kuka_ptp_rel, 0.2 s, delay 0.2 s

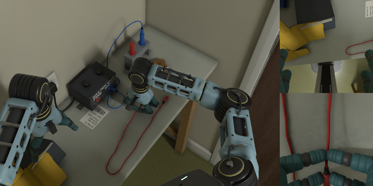R joints 57 57 -56 88 72 -94 9, 509 -353 15, 0 0 -100, 96 28 0, 0, tips 19 -6 109, 19 7 109, -19 11 108, -19 -10 109. L joints 121 6 -101 64 -60 97 -33, 498 -1 269, 0 0 -100, 0 -100 0, 112, tips 19 66 131, 19 -66 131, -19 -66 131, -19 66 131. Torso joints 653. Base. Camera 26 138 1093, 41 -41 -82, -71 -70 0

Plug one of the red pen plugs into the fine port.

R: PTP_REL {A1 0.01, A2 0.05, A3 -0.02, A4 0.10, A5 0.02, A6 0.00, A7 0.06}
R: SET_thumb({thumb_x 0.0, thumb_y 0.5, thumb_z -1.1})
R: SET_index({index_x 0.0, index_y -1.3, index_z -1.1})
R: SET_middle({middle_x 0.0, middle_y -1.2, middle_z -1.9})
R: SET_ring({ring_x 0.0, ring_y 1.8, ring_z -0.9})
L: PTP_REL {A1 0.03, A2 0.08, A3 0.01, A4 0.14, A5 0.01, A6 -0.02, A7 0.06}
